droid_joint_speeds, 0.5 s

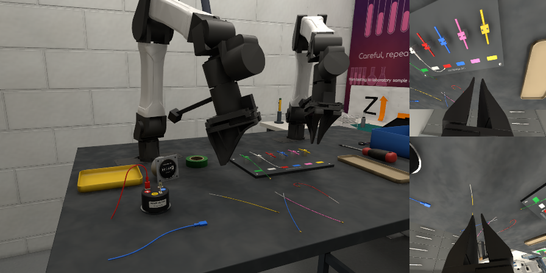R joints 10 7 105 52 80 -32, 384 -235 80, 22 21 -95, -68 73 0, 13. L joints 36 12 101 51 87 2, 340 85 76, 20 -21 -96, 57 82 -6, 13. Camera 859 -524 252, -87 45 -22, 46 89 0

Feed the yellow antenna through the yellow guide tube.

[0.10, 0.48, -0.43, 0.16, 0.20, 0.31, 0.82, -0.63, -0.33, 0.25, -0.05, -0.39, -1.14, 0.83]
